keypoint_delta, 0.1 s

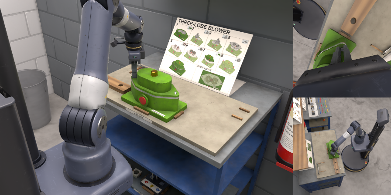R -52 558 1096, 0 100 0, -11 0 99, 12. Base. Camera 685, 0 53 85, 100 0 0

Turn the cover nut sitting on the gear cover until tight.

R501501499487499515508499488 B500500500
